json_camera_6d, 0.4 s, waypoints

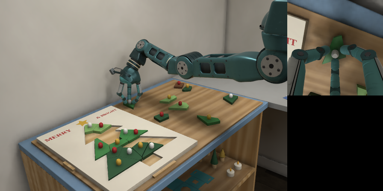R -64 19 1325, -5 90 44, 82 -21 53, 25, tips 0 -21 152, 18 11 153, -18 10 152. Base. Camera 566, -6 -92 -39
{"arm": {"position": [-0.064, 0.019, 1.325], "rotation": [-0.566, -0.387, 0.728, 0.823, -0.214, 0.526], "gripper": 0.025, "thumb": [0.000, -0.021, 0.152], "index": [0.018, 0.011, 0.153], "middle": [-0.018, 0.010, 0.152]}, "base": [0.000, 0.000, 0.000]}

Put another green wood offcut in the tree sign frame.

{"arm": {"position": [-0.064, 0.019, 1.326], "rotation": [-0.565, -0.387, 0.728, 0.823, -0.214, 0.526], "gripper": 0.017, "thumb": [0.000, -0.017, 0.152], "index": [0.014, 0.008, 0.153], "middle": [-0.014, 0.008, 0.152]}, "base": [0.000, 0.000, 0.000]}
